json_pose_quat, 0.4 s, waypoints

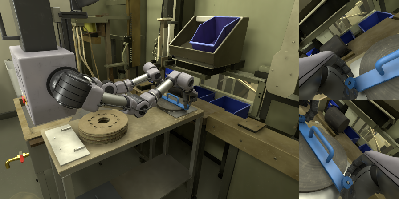R 737 -130 56, 0 0 -100, 93 36 1, 25, tips 15 25 125, 22 65 125, 5 64 126, -11 40 66, -27 38 60. L 739 124 56, 0 0 -100, -99 -17 0, 26, tips 15 -25 125, 22 -66 125, 5 -67 125, -11 -40 66, -27 -37 59. Base. Camera -131 -846 578, 57 72 -41, 79 -61 2
{"right": {"position": [0.737, -0.130, 0.056], "rotation": [0.001, 0.567, 0.824, 0.002], "gripper": 0.025, "thumb": [0.015, 0.025, 0.125], "index": [0.022, 0.065, 0.125], "middle": [0.005, 0.064, 0.126], "ring": [-0.011, 0.040, 0.066], "little": [-0.027, 0.038, 0.060]}, "left": {"position": [0.739, 0.124, 0.056], "rotation": [0.002, -0.765, 0.644, 0.001], "gripper": 0.026, "thumb": [0.015, -0.025, 0.125], "index": [0.022, -0.066, 0.125], "middle": [0.005, -0.067, 0.125], "ring": [-0.011, -0.040, 0.066], "little": [-0.027, -0.037, 0.059]}, "base": [0.000, 0.000, 0.000]}

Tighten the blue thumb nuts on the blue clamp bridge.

{"right": {"position": [0.736, -0.130, 0.056], "rotation": [0.001, 0.596, 0.803, 0.002], "gripper": 0.007, "thumb": [0.018, 0.055, 0.115], "index": [0.021, 0.049, 0.121], "middle": [0.005, 0.054, 0.121], "ring": [-0.011, 0.040, 0.061], "little": [-0.027, 0.038, 0.057]}, "left": {"rotation": [0.001, -0.741, 0.671, 0.001], "gripper": 0.007, "thumb": [0.017, -0.047, 0.118], "index": [0.021, -0.056, 0.122], "middle": [0.005, -0.057, 0.122], "ring": [-0.011, -0.040, 0.063], "little": [-0.027, -0.037, 0.057]}}
